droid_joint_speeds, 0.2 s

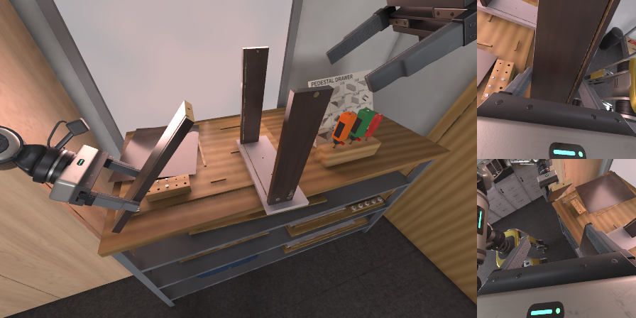R joints 75 57 -28 106 125 -95 -22, 371 -186 477, 7 77 -64, 99 -11 -1, 110. L joints 52 72 -55 112 119 -61 -52, 402 188 229, 8 -76 -65, -98 -17 8, 87. Torso joints 480. Base. Camera 124 -8 541, 75 -8 -66, -10 -99 0

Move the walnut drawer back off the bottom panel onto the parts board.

[0.61, -0.48, -0.09, -0.51, 0.02, -0.18, 0.24, 0.00, 0.04, -0.29, -0.08, 0.01, 0.46, 0.42, -0.23, 0.40, -0.003, 0.000, 0.000, 0.00]
